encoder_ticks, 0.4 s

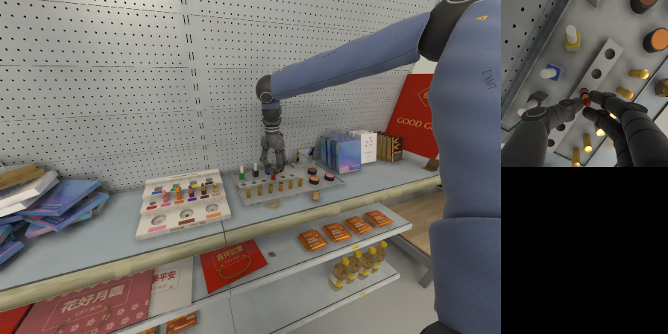R joints 138 36 -139 103 -71 32 -66, 752 -341 71, -4 -6 -100, -86 -51 7, 2, tips 0 -13 175, 15 16 178, -15 8 175. Torso joints 527. Base. Head -18 28. Camera 143 -34 450, 84 -27 -47, -31 -95 0
3619,2457,470,3216,1236,2415,1295,2,0,-13,175,15,16,178,-15,8,175,527,0,0,2048,1842,2366

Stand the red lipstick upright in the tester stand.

3632,2453,474,3207,1220,2431,1284,0,0,-5,172,15,5,174,-15,7,175,527,0,0,2048,1843,2366
